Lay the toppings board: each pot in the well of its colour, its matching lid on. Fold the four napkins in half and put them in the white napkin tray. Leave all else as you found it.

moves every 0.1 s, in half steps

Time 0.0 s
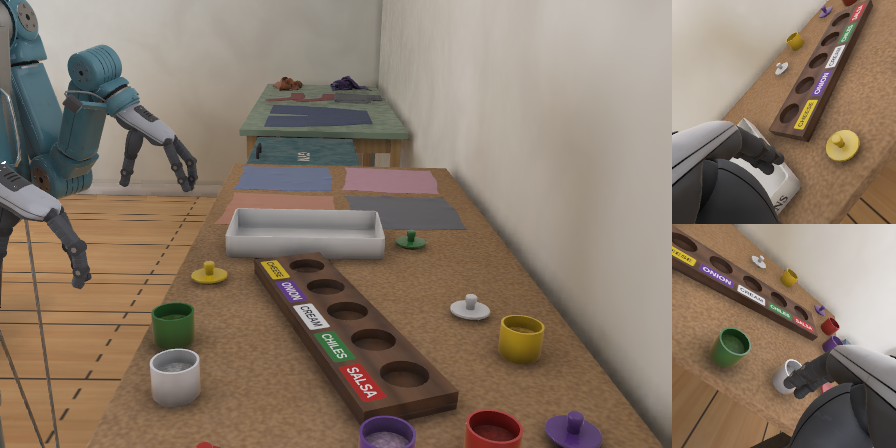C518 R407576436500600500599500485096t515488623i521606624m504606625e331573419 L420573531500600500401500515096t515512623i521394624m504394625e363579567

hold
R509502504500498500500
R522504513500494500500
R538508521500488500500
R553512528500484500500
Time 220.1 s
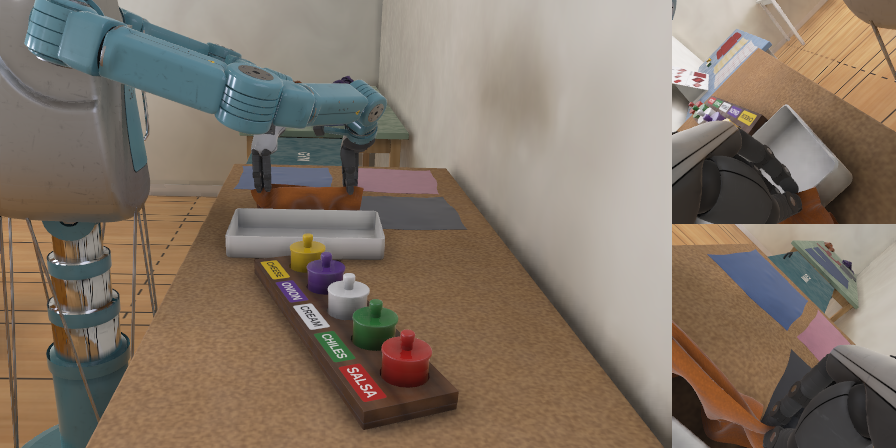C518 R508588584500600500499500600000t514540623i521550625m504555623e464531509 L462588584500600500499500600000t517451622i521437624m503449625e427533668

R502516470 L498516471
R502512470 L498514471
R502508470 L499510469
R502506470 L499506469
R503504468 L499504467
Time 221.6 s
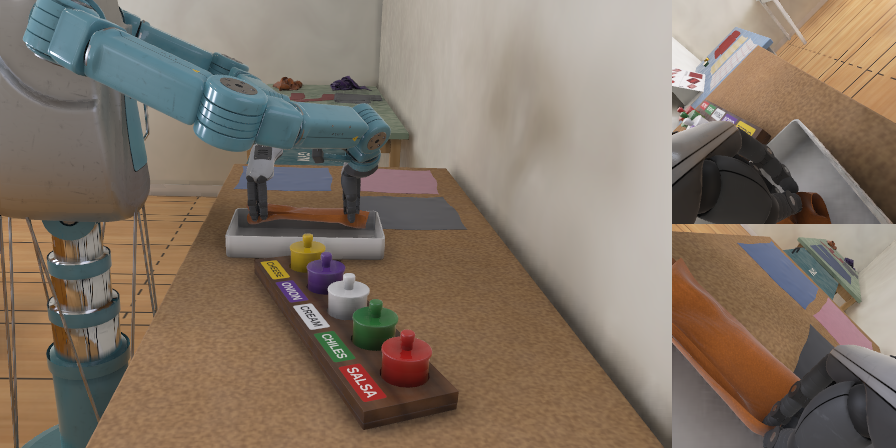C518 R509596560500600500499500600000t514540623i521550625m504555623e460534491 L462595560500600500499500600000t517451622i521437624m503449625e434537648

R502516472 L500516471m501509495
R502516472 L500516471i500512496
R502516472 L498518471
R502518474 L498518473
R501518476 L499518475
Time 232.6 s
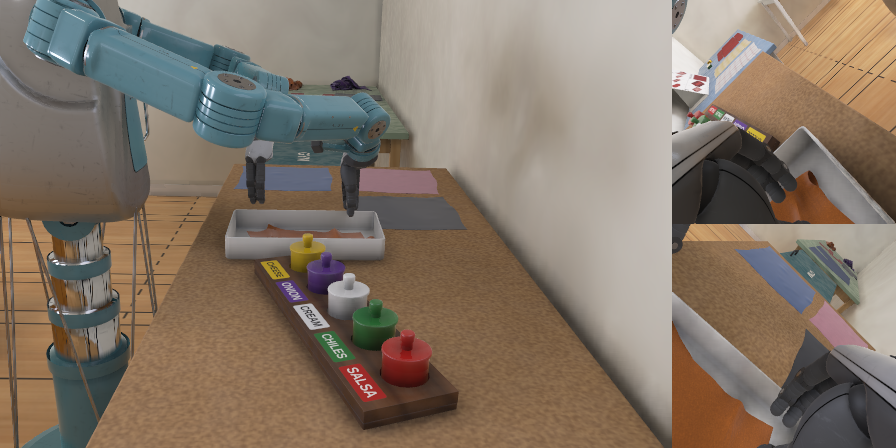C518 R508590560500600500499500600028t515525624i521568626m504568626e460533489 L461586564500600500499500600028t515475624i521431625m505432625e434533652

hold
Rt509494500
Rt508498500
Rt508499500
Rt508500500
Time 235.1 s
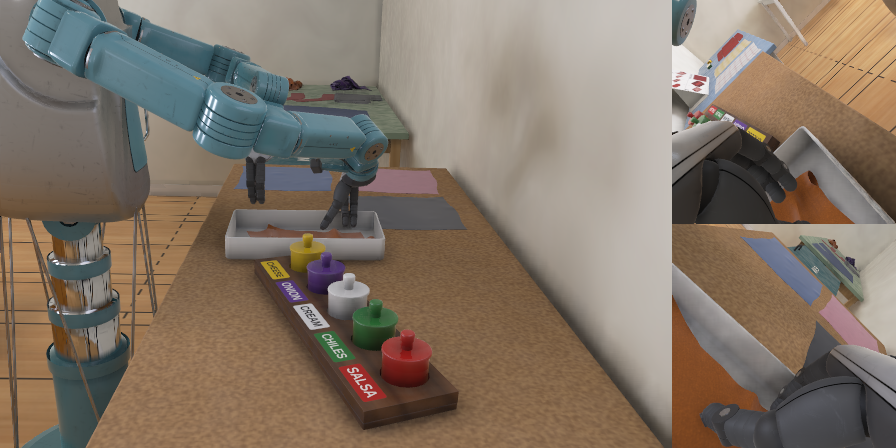C518 R508600562500600500499500600034t567519614i521568626m504568626e459537493 L461586564500600500499500600028t515475624i521431625m505432625e434533652

Rt505501497
Rt505501497
Rt505501497
R500502500t505501497
R500506500t505501497
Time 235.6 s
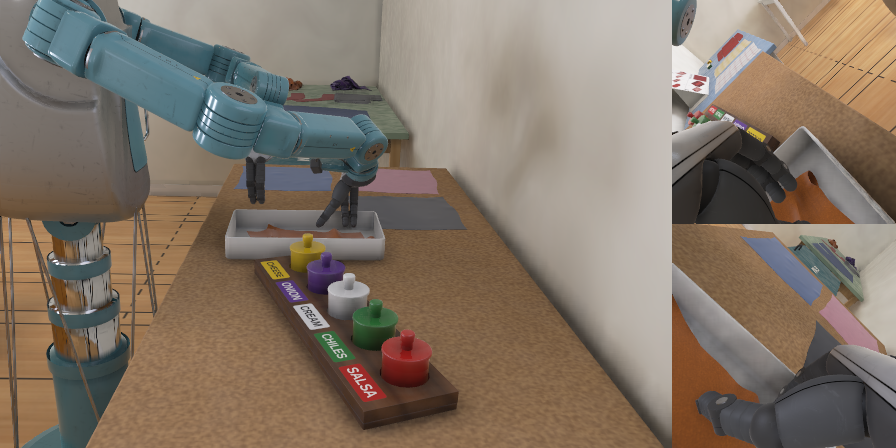C518 R508600562500600500499500600032t575521609i521568626m504568626e459537493 L461586564500600500499500600028t515475624i521431625m505432625e434533652

R500510500t505501497
R500510500t505501497
R500512500t505501497
R500514500t504501497
R500514500t504502497
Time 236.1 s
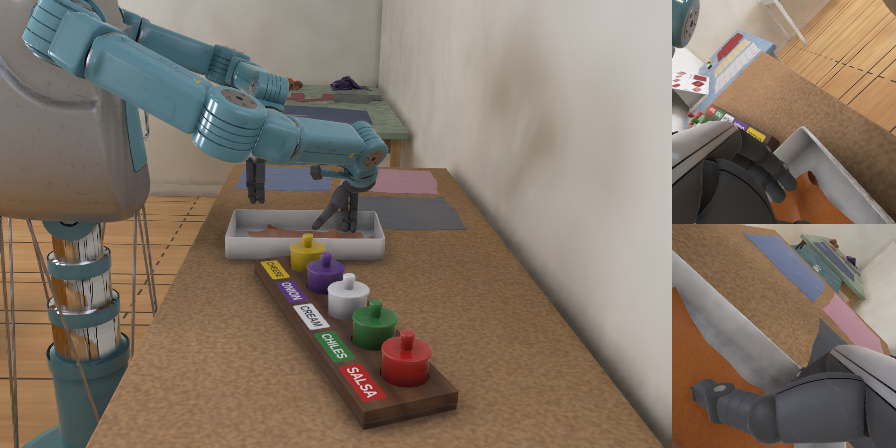C518 R508604562500600500499500600031t582523605i521568626m504568626e459539494 L461586564500600500499500600028t515475624i521431625m505432625e434533652

R500510500t503501497
R500508500t502501498
Re503494503
R500504500
hold
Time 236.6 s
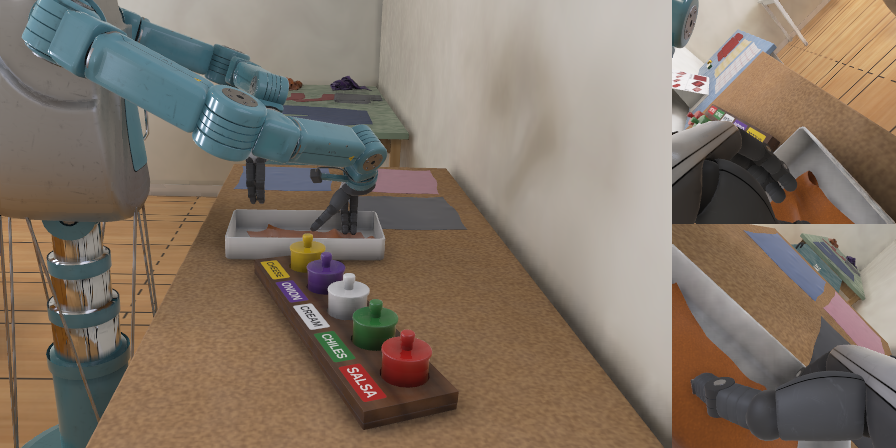C518 R508605563500600501499499600029t585524602i521568625m504568625e459539494 L461586564500600500499500600028t515475624i521431625m505432625e434533652

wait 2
R503504497
R505504495
R508504492
R508504490
R509504488
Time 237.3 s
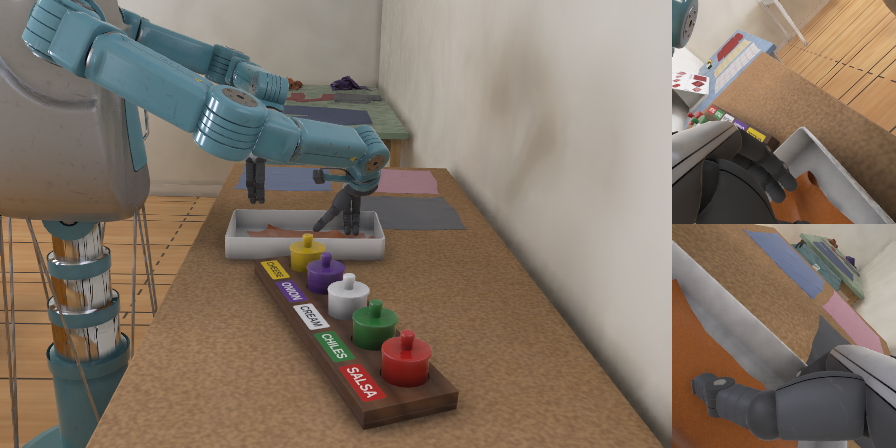C518 R509605561500600501499499600029t585524602i521568626m504568625e459539495 L461586564500600500499500600028t515475624i521431625m505432625e434533652

R511504488
R511504486
R511504486
R513504486
R513504488
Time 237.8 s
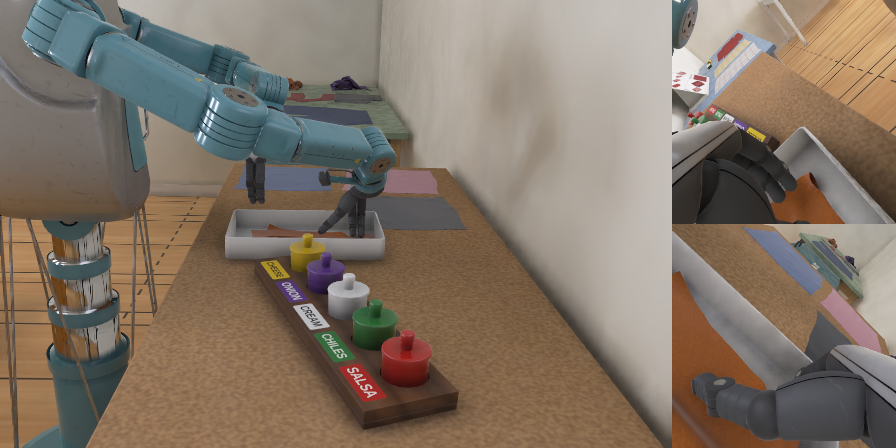C518 R512605558500600501499499600029t585524602i521568626m504568625e459538496 L461586564500600500499500600028t515475624i521431625m505432625e434533652

R511504488
R508504490
R506504491
R503504495
R503504497
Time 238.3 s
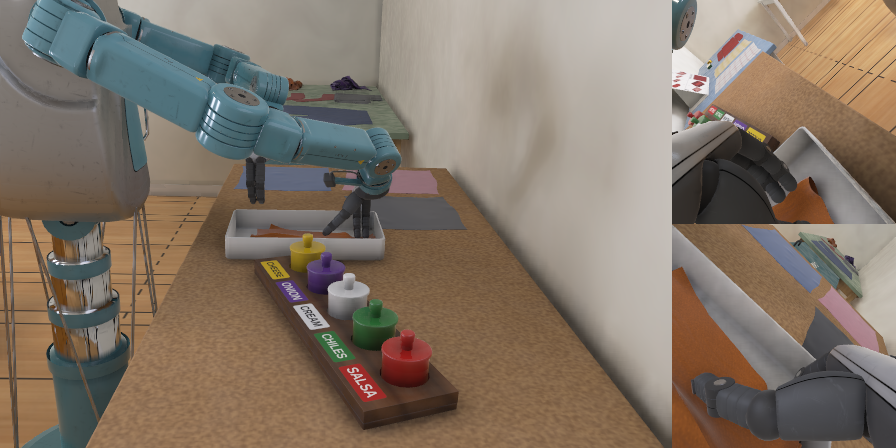C518 R514605556500600501499499600029t585524602i521568626m504568625e459538496 L461586564500600500499500600028t515475624i521431625m505432625e434533652

hold
hold
hold
R500496498
R500486498
R500474498
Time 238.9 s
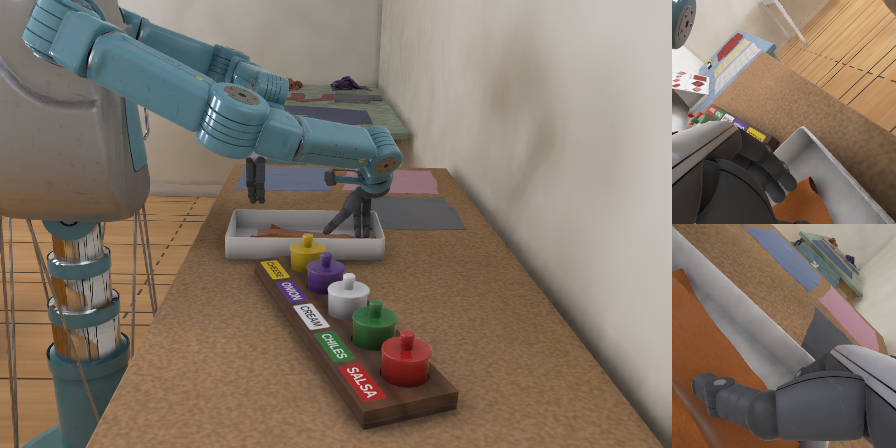C518 R514604556500600500499500600029t585524602i521568626m504568626e460538496 L461586564500600500499500600028t515475624i521431625m505432625e434533652

R500466500
R500462500
R500460500
R500462500
R500468500
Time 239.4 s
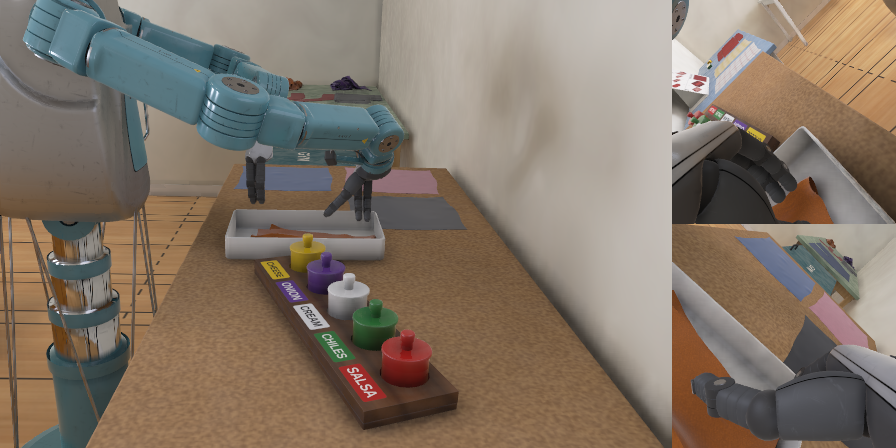C518 R514594556500600500499500600029t585524602i521568626m504568626e460534492 L461586564500600500499500600028t515475624i521431625m505432625e434533652

R500478500
R500484500
hold
hold
hold
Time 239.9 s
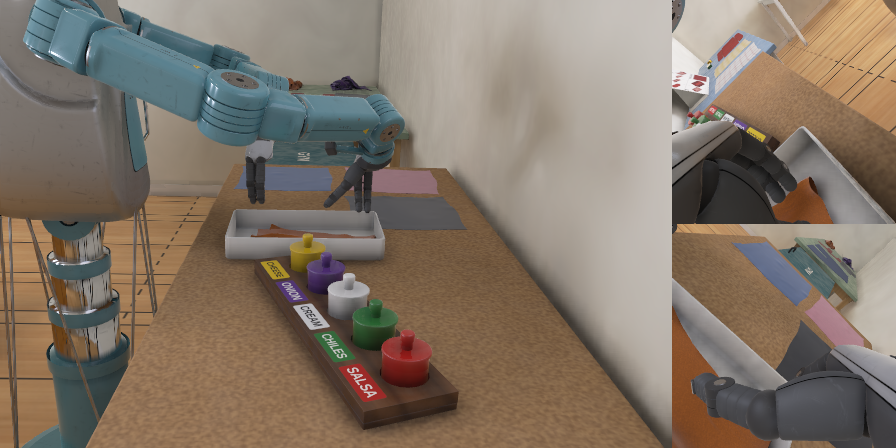C518 R514590556500600500499500600029t585524602i521568626m504568626e461532491 L461586564500600500499500600028t515475624i521431625m505432625e434533652

R500506498 L504506501
R499510496 L508512500
R499516494 L512520501
R498520491 L516524499
R498524491 L516528499
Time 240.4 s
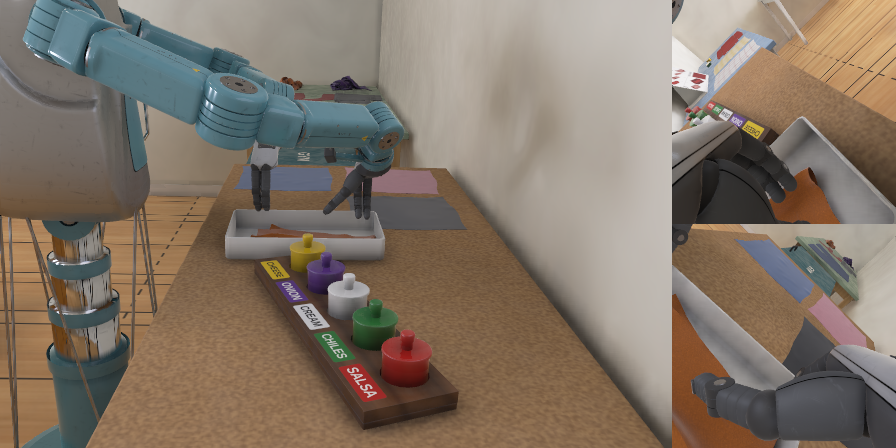C518 R514594555500600500499500600029t585524602i521568626m504568626e460534491 L464591564500600500499500600028t515475624i521431625m505432625e434535651

R498526491 L518532500
R498526491e498504498 L518532500
R498526491 L520532500
R500524492 L518532500
R497524493 L516530499
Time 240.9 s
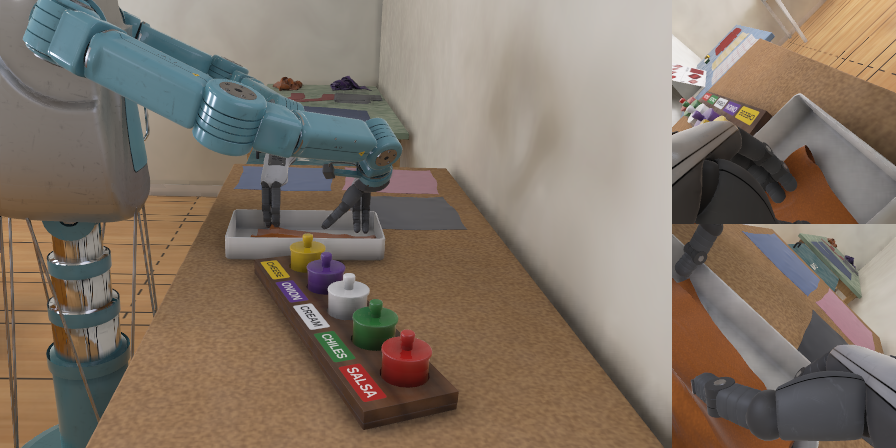C518 R513601552500600500499500600029t585524602i521568626m504568626e459536491 L469599563500600500499500600028t515475624i521431625m505432625e433539647

R499524496 L510528500
R500520498 L506526499
R500514500 L502520500
R500510500 L500514500
L500506500
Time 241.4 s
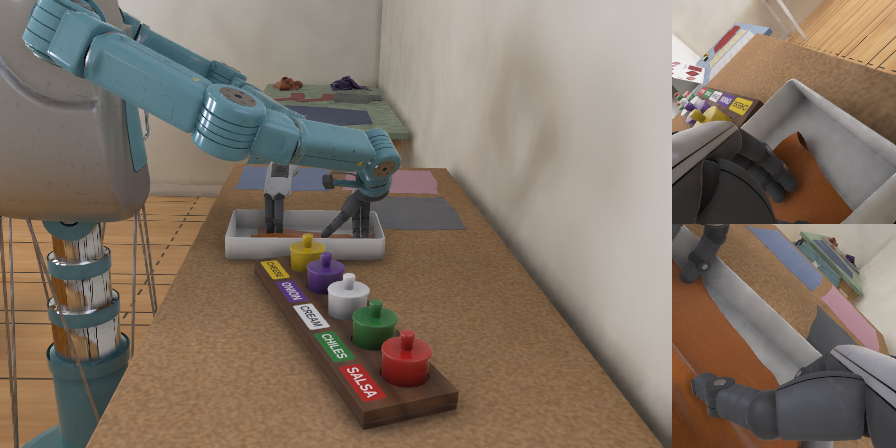C518 R513605552500600500499500600029t585524602i521568626m504568625e459538492 L470605563500600500499500600028t515475624i521431625m505432625e432542644

hold
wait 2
R497502503 L498500500
R494502507 L496500499
R494502511 L494500499
R491502512 L492500498
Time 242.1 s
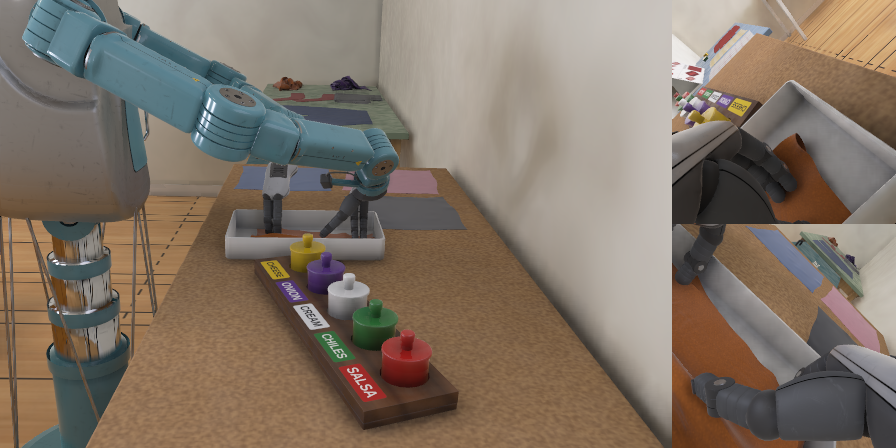C518 R512605553500600500499500600029t585524602i521568626m504568625e458538492 L469604563500600500499500600028t515475624i521431625m505432625e432542644

R491502514 L491500496i500499500
R491502514 L491500496t500495499i500502500m499501500
R490502516 L491500496t501493499i500503500
R488502518 L488500497
R488502518m500501500 L488500497t500503501i500499501m500499501
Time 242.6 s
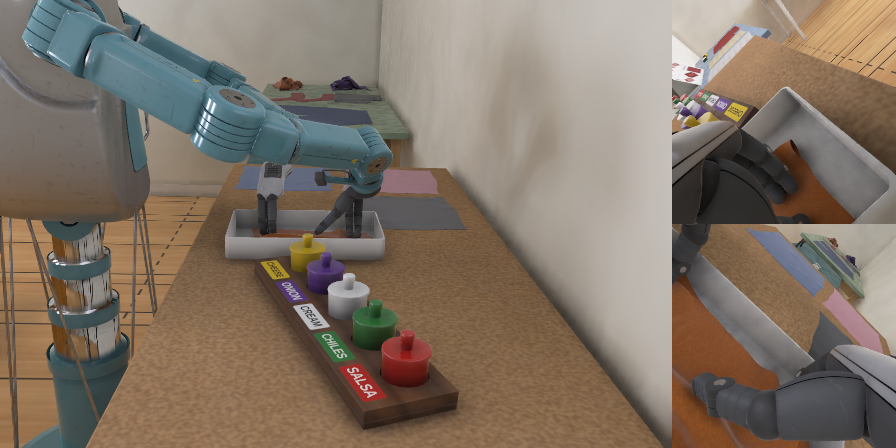C518 R510605558500600500499500600028t585524602i521567625m504567625e458539493 L467604562500600500499500600021t516469623i521434625m504433625e432542645

R488502516 L490500498i500498500
R491502514 L491500496m500499500
R494502511 L493502496
R496502509 L494500499
R496502507 L496500499
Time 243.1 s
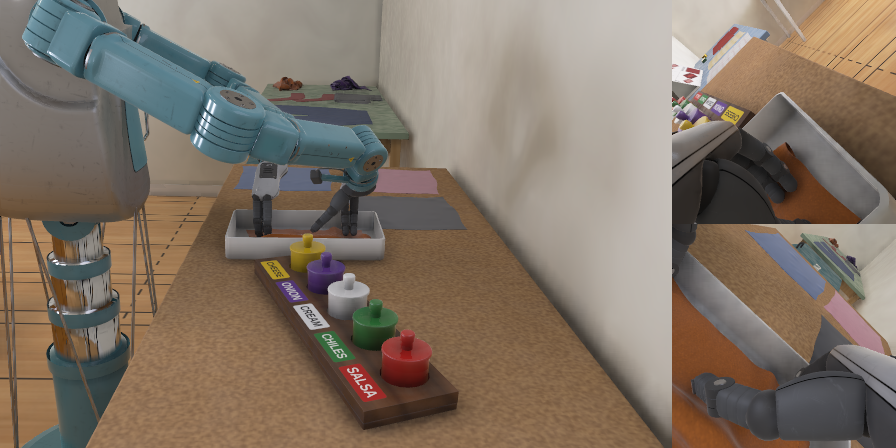C518 R508605561500600500499500600028t585524602i521567625m504568625e458539493 L464605562500600500499500600027t515474624i521432625m504431625e432543646

hold
hold
hold
R500496500 L500484500e505486505
R500490500 L500464500e510476510
R500482500 L502444502e512468513
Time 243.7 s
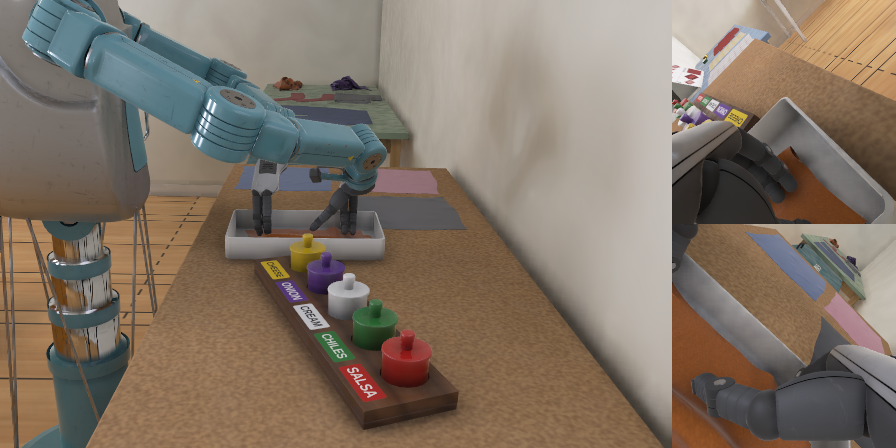C518 R508604561500600500499500600029t585524602i521568626m504568625e458539493 L464601562500600500499500600027t515474624i521432625m504431625e433540647

R500478500 L501434504
R500474500 L508432512500494500500
R500472498 L517440524500488500500
R502470500 L529452543500480500500
R502470500 L538464559500472500500
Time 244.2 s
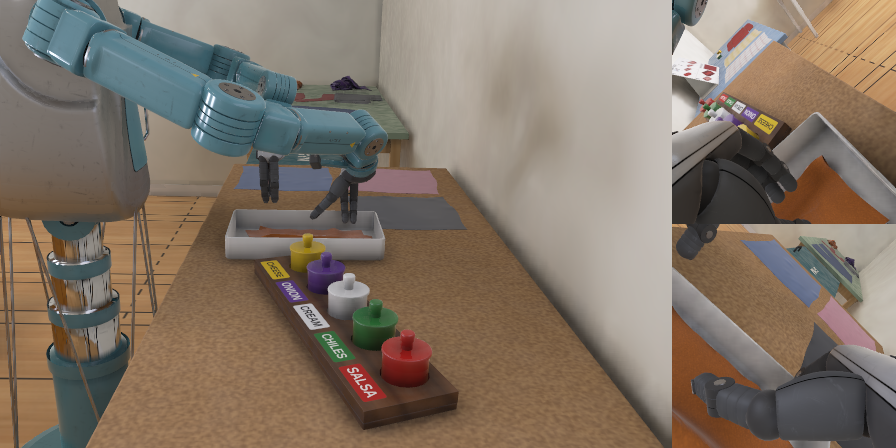C518 R508597561500600500499500600029t585524602i521568626m504568625e459536491 L468585567500600500490500600027t515474624i521432625m504431625e434532654

R500472502 L542472569500466500500
R500472502 L546476569500466502500
R502472502e507480495 L547480567500466500500e487478542
R502472500 L547482566500466500500
R502472502 L546490559500466500500
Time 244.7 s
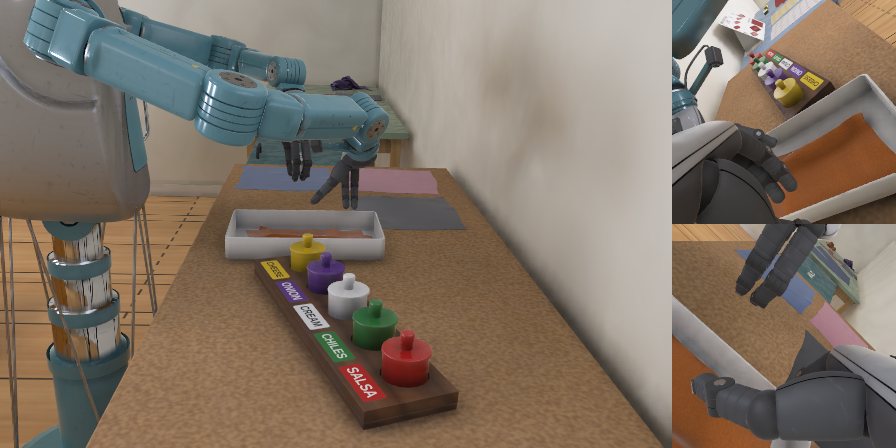C518 R508590561500600500499500600029t585524602i521568626m504568625e460532489 L480579585500600500461500592027t515474624i521432625m504431625e431527665

R502472502 L548498553500466500500
R502472502 L547506545500466500500
R502472502 L548510541500466500500
R501472504 L546514541500466500500
R501472504 L546514541500466498500
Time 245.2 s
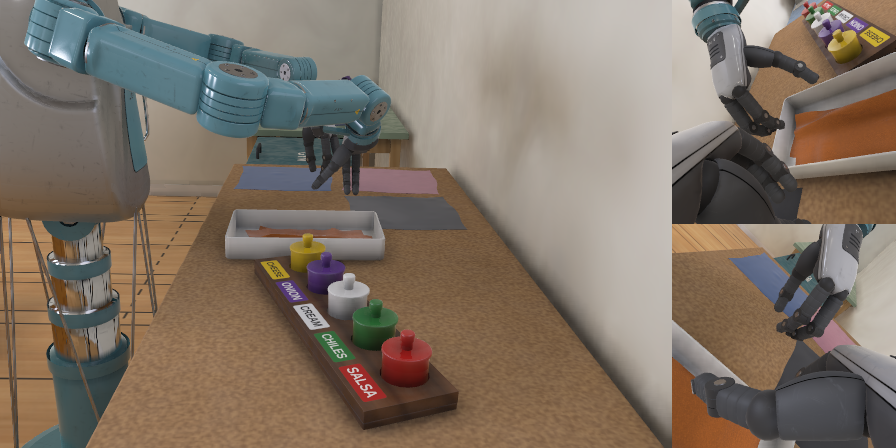C518 R508582562500600500499500600029t585524602i521568626m504568625e461528489 L493580597499600499434500575027t515474624i521432625m504431625e429527668

R501472504 L547512539500466498500
R499474504 L547510539502466500500
R500476502 L542510534502470500500e506496491
R502478502 L534510530500476498500e506496493
R502484502 L526506522500482498500
